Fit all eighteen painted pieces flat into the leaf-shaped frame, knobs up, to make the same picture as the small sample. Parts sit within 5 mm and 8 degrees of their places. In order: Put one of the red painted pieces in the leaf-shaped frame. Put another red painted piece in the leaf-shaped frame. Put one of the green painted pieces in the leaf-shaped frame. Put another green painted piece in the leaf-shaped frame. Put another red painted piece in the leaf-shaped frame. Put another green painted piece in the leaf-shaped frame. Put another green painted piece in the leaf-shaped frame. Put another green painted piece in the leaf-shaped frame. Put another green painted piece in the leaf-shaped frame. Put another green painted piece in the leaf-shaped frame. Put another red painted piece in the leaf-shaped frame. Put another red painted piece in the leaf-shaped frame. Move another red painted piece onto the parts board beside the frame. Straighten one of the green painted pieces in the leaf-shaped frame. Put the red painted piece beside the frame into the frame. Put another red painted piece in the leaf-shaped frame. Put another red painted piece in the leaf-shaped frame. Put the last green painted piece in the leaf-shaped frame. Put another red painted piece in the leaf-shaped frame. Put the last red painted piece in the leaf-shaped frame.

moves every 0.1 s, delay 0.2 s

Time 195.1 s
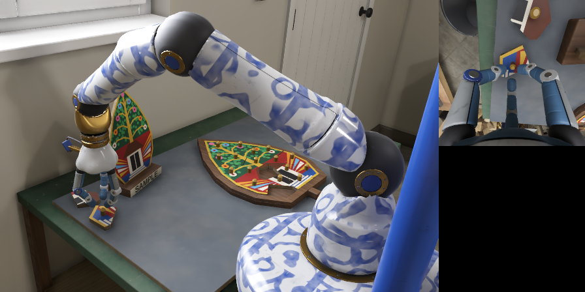C528 R441651458500600500586500551023t500481647i517510646m483509647e492547411

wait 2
R500503501
R500506501
R500512501
R501516500t500503500i498499500m503499500
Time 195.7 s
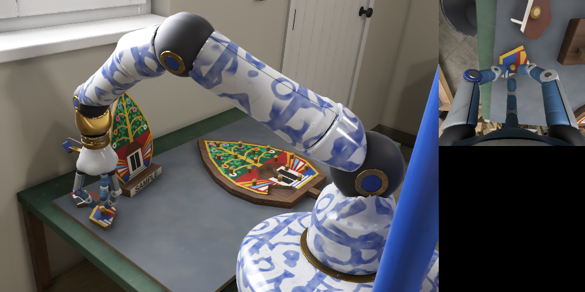C528 R441652458500600500586500551023t500481647i517510646m483509647e492548412

R500513500t500505500i496498500m504498500
R500508500t500505500m505498500
Rt500505500i496498500m505497500
Rt500505500i496498500m505497500
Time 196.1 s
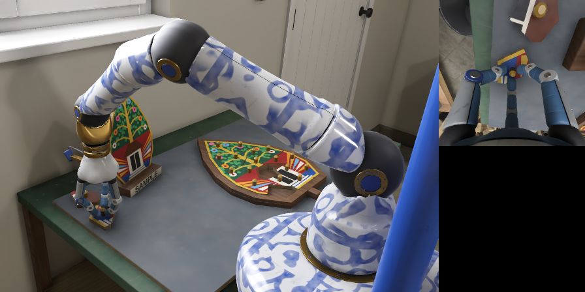C528 R441657458500600500586500551019t500483647i515509647m485509647e491551413

Rt500505500i496498500m505497500
Rt500505500i499500500m501499500
Rt500503498i496497497m505497497
Rt500505496i491495495m509495494
